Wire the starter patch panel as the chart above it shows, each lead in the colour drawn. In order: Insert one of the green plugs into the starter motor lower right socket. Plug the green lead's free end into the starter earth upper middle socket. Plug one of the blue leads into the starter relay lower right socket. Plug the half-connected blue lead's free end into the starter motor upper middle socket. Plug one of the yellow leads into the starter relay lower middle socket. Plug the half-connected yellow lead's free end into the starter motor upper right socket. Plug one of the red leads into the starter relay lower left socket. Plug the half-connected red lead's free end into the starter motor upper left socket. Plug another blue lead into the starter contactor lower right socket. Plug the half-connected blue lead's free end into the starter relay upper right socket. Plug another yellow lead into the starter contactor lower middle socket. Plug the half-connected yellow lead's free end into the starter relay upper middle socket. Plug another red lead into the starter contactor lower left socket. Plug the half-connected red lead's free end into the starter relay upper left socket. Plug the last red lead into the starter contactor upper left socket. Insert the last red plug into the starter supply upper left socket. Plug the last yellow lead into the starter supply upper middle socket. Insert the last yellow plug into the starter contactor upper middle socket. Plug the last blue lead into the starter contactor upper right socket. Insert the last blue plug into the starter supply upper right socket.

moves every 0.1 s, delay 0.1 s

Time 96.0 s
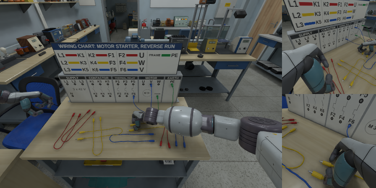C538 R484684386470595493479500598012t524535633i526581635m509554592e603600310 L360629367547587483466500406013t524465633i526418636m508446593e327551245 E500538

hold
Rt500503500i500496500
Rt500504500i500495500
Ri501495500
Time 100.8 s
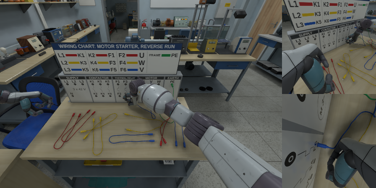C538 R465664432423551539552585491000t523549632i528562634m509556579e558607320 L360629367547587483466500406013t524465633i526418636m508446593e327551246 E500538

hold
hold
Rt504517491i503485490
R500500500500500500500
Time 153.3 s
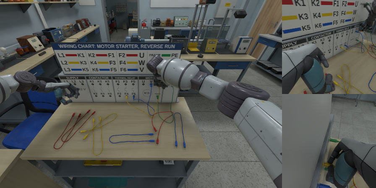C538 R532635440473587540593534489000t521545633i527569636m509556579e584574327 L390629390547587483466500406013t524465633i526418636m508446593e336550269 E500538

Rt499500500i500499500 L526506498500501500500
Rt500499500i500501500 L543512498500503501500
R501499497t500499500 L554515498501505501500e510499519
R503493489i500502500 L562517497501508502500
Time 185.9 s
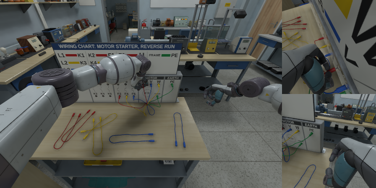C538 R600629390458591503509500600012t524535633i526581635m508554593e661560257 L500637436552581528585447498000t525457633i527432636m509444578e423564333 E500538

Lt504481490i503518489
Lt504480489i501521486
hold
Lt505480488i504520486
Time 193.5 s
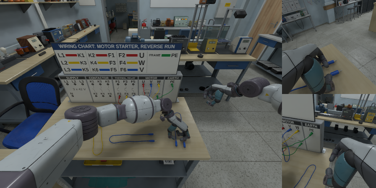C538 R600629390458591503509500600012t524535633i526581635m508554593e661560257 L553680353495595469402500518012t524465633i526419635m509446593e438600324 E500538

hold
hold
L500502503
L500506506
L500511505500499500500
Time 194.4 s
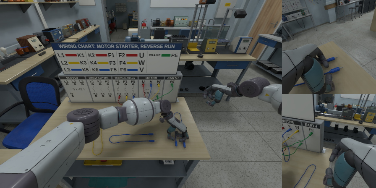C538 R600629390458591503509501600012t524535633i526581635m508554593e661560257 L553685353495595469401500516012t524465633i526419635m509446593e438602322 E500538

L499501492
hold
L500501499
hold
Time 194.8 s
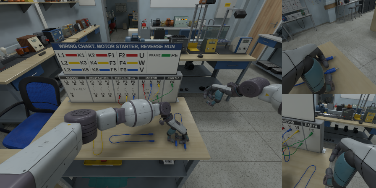C538 R600629390458591503509500600012t524535633i526581635m508554593e661560257 L552685350495595469401500516012t524465633i526419635m509446593e437603322 E500538

hold
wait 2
L500503500
L500504500
L500500500
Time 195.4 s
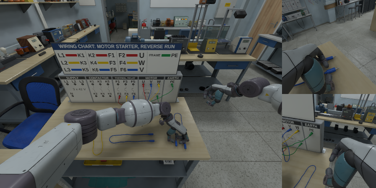C538 R600629390458591503509500600012t524535633i526581635m508554593e661560257 L552685351495595469401500516012t524465633i526419635m509446593e437603322 E500538

hold
hold
hold
hold
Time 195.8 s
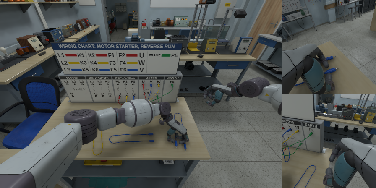C538 R600629390458591503509501600012t524535633i526581635m508554593e661560257 L552685350495595469401500516012t524465633i526419635m509446593e436603322 E500538

hold
L500501499
hold
hold
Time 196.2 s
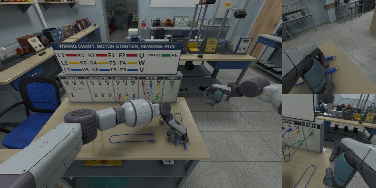C538 R600629390458591503509500600012t524535633i526581635m508554593e661560257 L552685350495595469401500516012t524465633i526419635m509446593e436603322 E500538

Lt500501501
hold
hold
L500502500t500498500i500504500
Lt500496500i500505500
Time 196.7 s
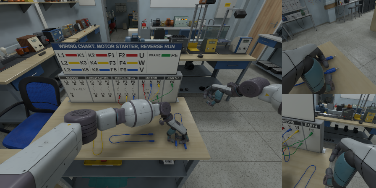C538 R600629390458591503509500600012t524535633i526581635m508554593e661560257 L552685350495595469401500516011t524464633i526420635m509446593e437603322 E500538

Li501505500
Li501505500
Li501505500
Lt500498500i501505500
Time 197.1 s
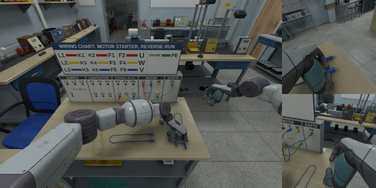C538 R600629390458591503509500600012t524535633i526581635m508554593e661560257 L552685350495595469401500516004t524461633i527426635m509446593e437603322 E500538

Lt500497501i500505500
Lt500497501i500505500
Lt500501501i500501500
Lt500495498i501505497m500500498
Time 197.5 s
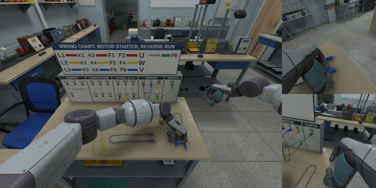C538 R600629390458591503509500600012t524535633i526581635m508554593e661560257 L552685350495595469401500516001t525459633i527430636m509446593e437603322 E500538

Lt501489495i502511493m500501496
Lt502484492i503515490
Li503513492m500500496
Lt502483493i503514492m500500496
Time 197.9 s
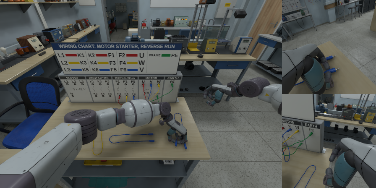C538 R600629390458591503509500600012t524535633i526581635m508554593e661560257 L552686350495595469401500516000t524458632i529432634m509446589e437603322 E500538

Lt502485494i500513494m500500496
Lt502484493i499514493m500500496
Li503515492m500500496
L500495500m500500496
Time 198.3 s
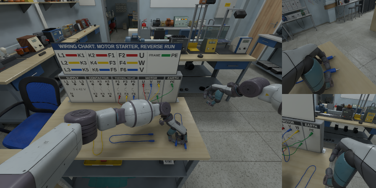C538 R600629390458591503509500600012t524535633i526581635m508554593e661560257 L552685350495595469401500516000t524457633i531432635m509446584e437603322 E500538

L499483500500499500500t503484492m500500496
L491469505500496500500t503485493i502513492m500499497
L478460512500490501500t503490495i502510494m500499497e464476507
L465463517500483501500t502492497i501507496m500499498e451474504
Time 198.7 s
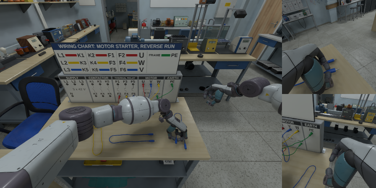C538 R600629390458590503509500600012t524535633i526581635m508554593e660560257 L548674352496595469400499509000t524457633i527432635m509445579e428597324 E500538

L457474521499477502500t503491496i502509495m500499499e444477498
L454485522498472502500t502489495i502510494e443481493
L456492520498469502500t502487494i502512493e446481491
L459496519498468502500t503485493i503513492e451480490
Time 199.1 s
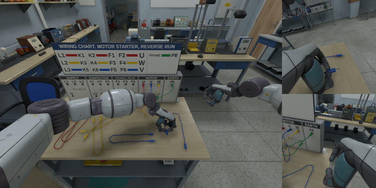C538 R600629390458591503509501600012t524535633i526581635m508554593e661560257 L531667361505595468404495471000t524457633i527432636m509444578e405588322 E500538

L460497518498468502500t502484492i503515491
L460500517498468502500
L459499517498468502500t503482491i499516490
L460500517497467502500
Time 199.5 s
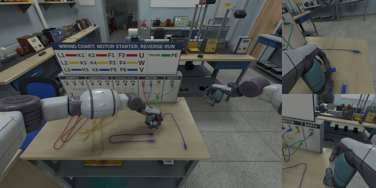C538 R600629390458590503509500600012t524535633i526581635m508554593e661560257 L514666369517594471428491431000t524457633i529432636m509444578e388581317 E500538

L460500517496467502500
L460500516497467501500e474501483
L460500517497467501500e476503483
L460500516497468501500e480506483
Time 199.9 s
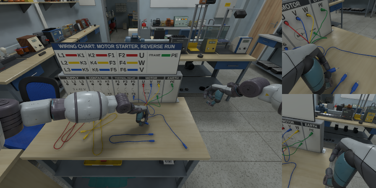C538 R600629390458591503509500600012t524535633i526581635m508554593e661560257 L499666375527593476463487408000t524457633i527432636m509444578e378580311 E500538

L461501516496468501500e483509484
L460501517496467500500e486508486
L461502516496467500500e488508488
L461500516497467500500e491507490
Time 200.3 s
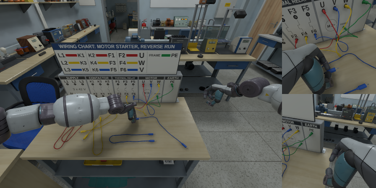C538 R600629390458591503509500600012t524535633i526581635m508554593e661560257 L481666383537592487514481403000t524457633i527432636m509444578e369584303 E500538

L462500515497467499500e493506492
L461501515497467499500e495505493
L462502515496467498500e498506495
L462501516497467498500e500505497
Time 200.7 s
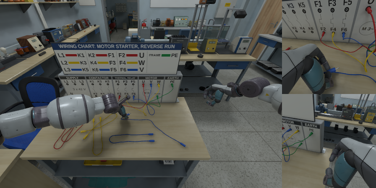C538 R600629390458591503509500600012t524535633i526581635m508554593e661560257 L465665391542591503556476421000t524457633i527432636m509444578e366586300 E500538

L462502515497467498500e501506499
L462501516497467498500e503506500
L463501516498467498500e505506502
L464501518498467498500e507505504
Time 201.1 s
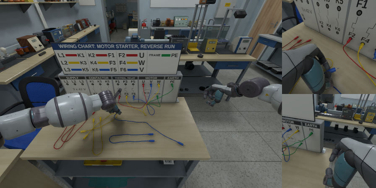C538 R600629390458591503509500600012t524535633i526581635m508554593e661560257 L448665398541589520585471456000t524457633i527432636m509444578e366588299 E500538

L465503520498468497500e510506506
L467503529499470497500e515505511
L470504540499473498500e524505517
L477507547499478498500e532505523
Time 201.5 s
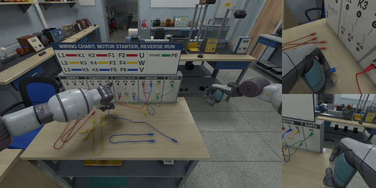C538 R600629390458591503509500600012t524535633i526581635m508554593e661560257 L434666411533588535594466496000t524457633i527432636m509444578e372590303 E500538

L488506551500486499500e538502526
L496506545500493500500e537501525
L501504534
L501503520
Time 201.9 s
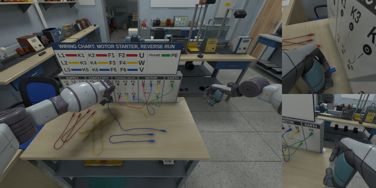C538 R600629390458591503509501600012t524535633i526581635m508554593e661560257 L430669429529588539593465509000t524457633i527432636m509444578e386591312 E500538

L501500509
Lt503484492i503515491
L501501499t503488495i503512494
Lt502492497i501508496m500499499
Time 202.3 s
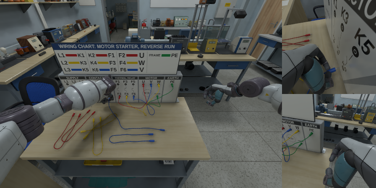C538 R600629390458591503509500600012t524535633i526581635m508554593e661560257 L430668431529588539593465509000t524457633i528432636m509444578e388591314 E500538

Li500508495
hold
L501501500m500501501
hold
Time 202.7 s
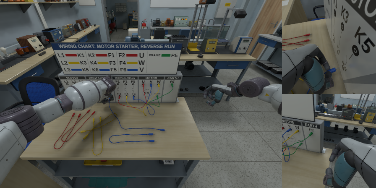C538 R600629390458591503509500600012t524535633i526581635m508554593e661560257 L430669431528588539593466509000t525457633i527432636m509443577e388591313 E500538

hold
hold
L500499501t502490495i502509495
L500498502500501500500
L500497504499503500500i502510495
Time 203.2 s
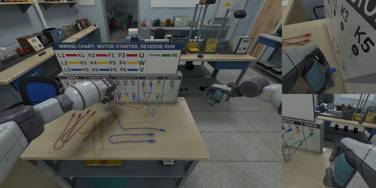C538 R600629390458591503509500600012t524535633i526581635m508554593e661560257 L430668432529588539593466509000t525457633i528432636m509444578e388591314 E500538

L499497504499504500500
L499497504499504500500
L499499504499504500500
L500499505500504500500
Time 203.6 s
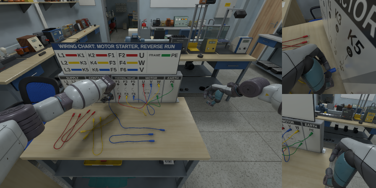C538 R600629390458591503509500600012t524535633i526581635m508554593e661560257 L430667433531588536594466504000t525457633i528432636m509444578e389590314 E500538

L501500505
L500500505500501500500
L500500505
L501499504t502488494i502511493
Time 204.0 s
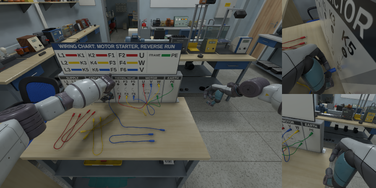C538 R600629390458591503509500600012t524535633i526581635m508554593e661560257 L430667435532588535594466502000t525457633i528432636m509444578e390590315 E500538

Lt502486493i502513492
Lt503484492i503515491
L500500501t503482490i503517489
Lt503480489i504519488
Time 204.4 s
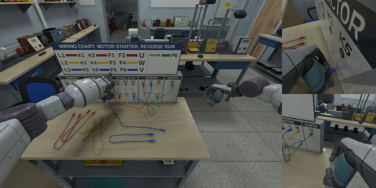C538 R600629390458591503509500600012t524535633i526581635m508554593e661560257 L430667436532588535594466502000t524457633i527432636m509444578e391590315 E500538

Lt504479488i505519487
L500500501
Lt504478488i505521486
L498499502501500500500t504478487
L498499504502499500500
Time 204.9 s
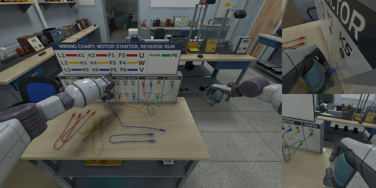C538 R600629390458591503509500600012t524535633i526581635m508554593e661560257 L430667436532588535594466501000t524457633i527432636m509444578e391590315 E500538

L498499505503499500500
L499499506503499500500
L499499507504499500500
L499499507504498500500
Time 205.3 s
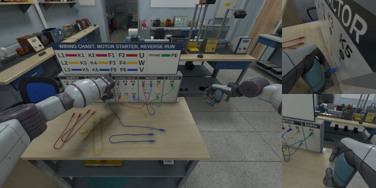C538 R600629390458591503509500600012t524535633i526581635m508554593e661560257 L430667438531587539594465501000t524457633i527432636m509444578e390590315 E500538

L499499507
L499498508
L498498510
L498498511t504478488i505522485
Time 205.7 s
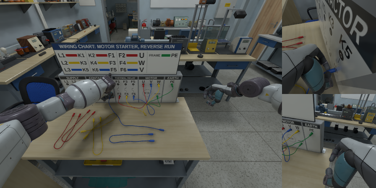C538 R600629391458591503509500600012t524535633i526581635m508554593e661560258 L430667439531586541594465502000t523456633i527432637m509444578e391591316 E500538

L500502501500500500500
L500501500
hold
L499500501
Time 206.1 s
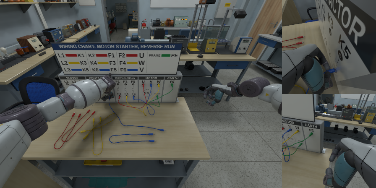C538 R600629390458591503509500600012t524535633i526581635m508554593e661560257 L430667439531586541594465502000t522456633i527432637m509444578e391591315 E500538

hold
hold
L499499500
L499499499
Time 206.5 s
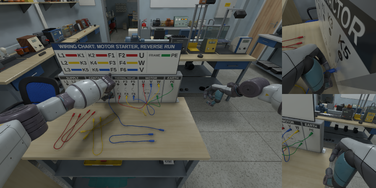C538 R600629390458591503509501600012t524535633i526581635m508554593e661560257 L430667439531586541594465502000t522456633i527432637m509444578e391591315 E500538

L499499498t505480489i505521486
Lt504484491i504517488m500499499
L499499498t503486493i503515490
Lt504483491i504517488
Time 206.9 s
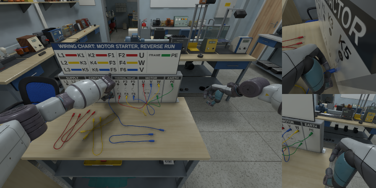C538 R600629390458591503509501600012t524535633i526581635m508554593e661560257 L430667438531586541594465502000t522456633i527432637m509444578e390591315 E500538

Lt504481490i504519487
Lt503479488i503521485m500501501
R499499497 Lt503483491i503517489
R497499487 L499499499t501494498i501506497m500500501
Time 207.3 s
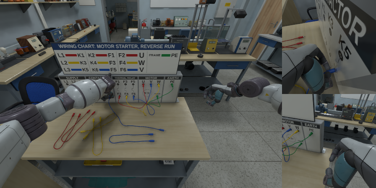C538 R599629390458591503509501600012t524535633i526581635m508554593e661560256 L430667438531586541594465502000t522456633i528432637m509444578e390591314 E500538

R494499474 Lt500501500i500499500m500499499
R492499461 L499498499
R491499454 L499497496t501501500
R492499459 L498492488t501501500i500499500
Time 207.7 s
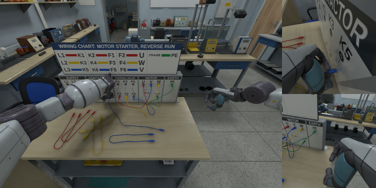C538 R596629376458591504509500600012t524535633i526581635m508554593e665558245 L429666438531586541594465502001t522458634i528431637m509443577e389591314 E500538

R493499471 L497487478t500503500i499497500
R496500485 L499481463500502500500t500506499i499492499m500501505e464493480
R498501495 L503479449500504501500t501509501i499489499m500503509e457491474
L508480442499510502500t501507500m500500509e456491471
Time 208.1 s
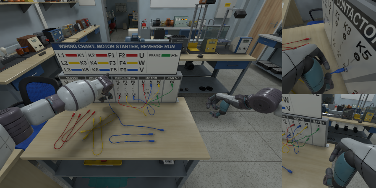C538 R595629368458591504509500600012t524535633i526581635m508554593e666556239 L429659423531586541594467499009t523463633i527424636m509445582e376589307 E500538

L514485441498517503500t501503500i499495499m500500508e460491472
L522490447498523504500t500499499m500500507e469491477
L530493454499527505500t500498500e478492483
L540498465499529505500e490495492
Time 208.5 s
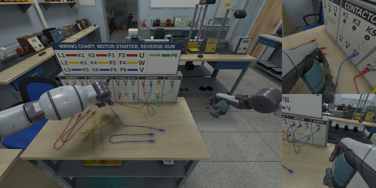C538 R595629368458591503509500600012t524535633i526581635m508554593e666556240 L438654401536588531592472472013t524465633i526419635m509445591e363585297 E500538

L547504473499529506500m500500501e500499500
L552506481501529505500e508501507
L553508485502528505500m500500501e511502510
L553509488502528505500e514503512
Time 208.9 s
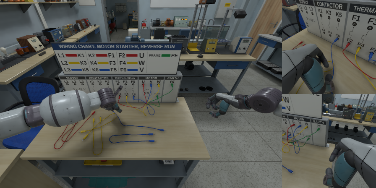C538 R595629368458591503509501600012t524535633i526581635m508554593e666556240 L458656391538591516574480436012t524465634i526419635m509446592e365585299 E500538

L554508488502528504500e516503513
L553509488503528504500e517503513
L553510488504528504500e518504514
L554509488505528503500e519503514
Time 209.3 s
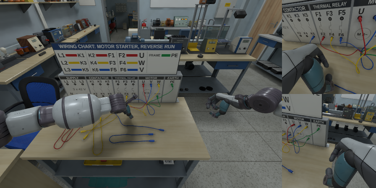C538 R595629368458591503509501600012t524535633i526581635m508554593e666556240 L481660385536593505544488411012t524465634i526419635m509446593e373586305 E500538

L554509488505528503500e520503514
L554507489505528502500e522502515
L554509488505527502500e524502515
L555512487505526501500e528504515
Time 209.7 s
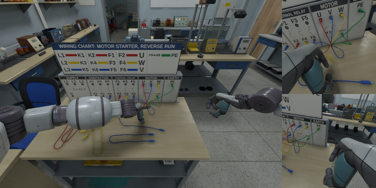C538 R595629368458591503509501600012t524535633i526581635m508554593e666556239 L503663380532595497505495400012t524465634i526419635m509446593e382587312 E500538

L556516488504523500500e531507515
L548527489503517500500e532515511
L538534491502511500500e529521506
L523532495501505499500e520520501
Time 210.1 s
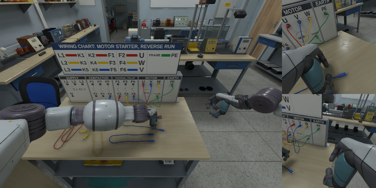C538 R595629368458591503509501600012t524535633i526581635m508554593e666556240 L522672375529595494480500402012t524465634i526419635m509446593e392590316 E500538

L510526498e511516498
L502515500
L499506500
hold
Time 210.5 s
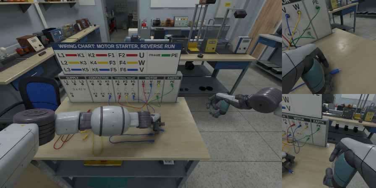C538 R595629368458591503509500600012t524535633i526581635m508554593e666556239 L526680374530595493478500403012t524465634i526419635m509446593e399596316 E500538

hold
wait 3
L499500500
hold
hold
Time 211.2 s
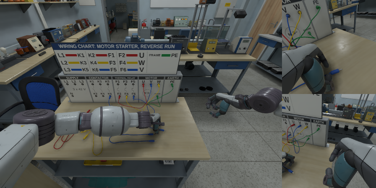C538 R595629368458591503509500600012t524535633i526581635m508554593e666556239 L526681374530595494478500402012t524465634i526419635m509446593e398597316 E500538

hold
L504502500
L508505499
L509509499
L507512499
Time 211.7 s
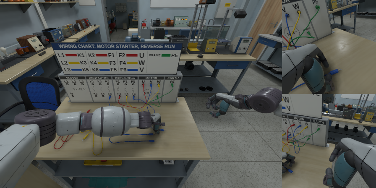C538 R595629368458591503509500600012t524535633i526581635m508554593e666556240 L528682374530595493478500402012t524465634i526419635m509446593e401598316 E500538

L503511499
L500508500
hold
hold
